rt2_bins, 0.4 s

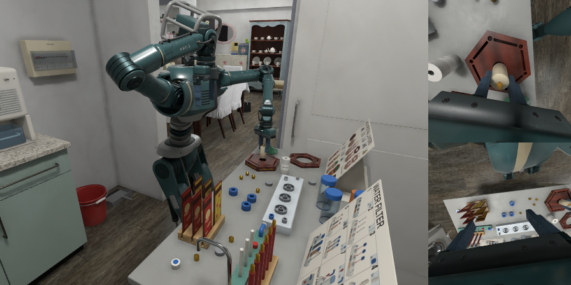R 221 -259 1243, -1 0 -100, 0 100 0, 110. L 377 155 914, 0 0 -100, -83 55 0, 34. Base. Camera 592 -1092 1436, -35 86 -37, 93 38 1

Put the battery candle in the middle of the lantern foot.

0 128 128 128 128 128 128 0 128 128 125 128 128 128 254 128 128 128
